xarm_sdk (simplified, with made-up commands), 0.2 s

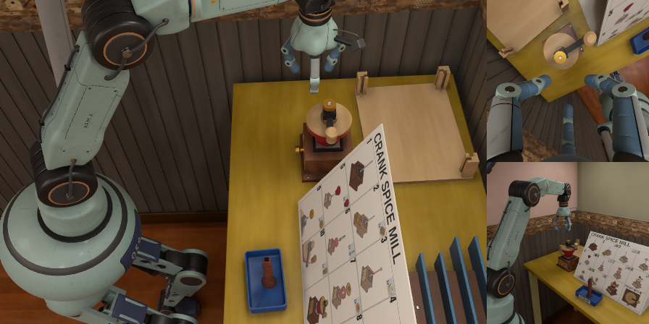R 455 228 1096, -1 0 -100, -82 -58 1, 60, tips 0 -38 146, 33 19 147, -33 20 146. Base. Camera 484 -588 1925, -14 57 -81, 99 12 -8
arm.set_servo_cartesian([454.9, 228.3, 1096.1, 179.5, 0.7, -54.7])
arm.set_gripper_position(361)
arm.move_thumb(0.0, -38.1, 146.3)
arm.move_index(33.2, 18.8, 146.6)
arm.move_middle(-32.8, 19.6, 146.4)
base.move(0.0, 0.0, 0.0)

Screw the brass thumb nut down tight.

finish()
